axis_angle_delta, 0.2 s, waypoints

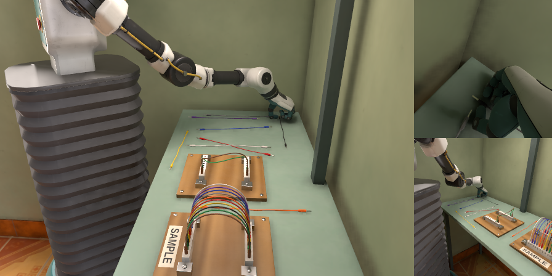R 677 -191 -16, 9 20 -97, 90 -43 0, 8, tips 18 30 106, 18 64 108, 6 44 74, -10 41 67, -21 39 60. Base. Camera -186 -1141 513, 44 78 -44, 87 -49 -1

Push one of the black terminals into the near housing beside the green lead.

position: -0.1 0.0 -0.3; gripper: 0.9; thumb: 0.0 -0.1 0.0; index: 0.0 0.0 0.0; middle: 0.0 0.0 0.0; ring: 0.0 0.0 0.0; little: -0.1 0.0 -0.1
base: 0.0 0.0 0.0
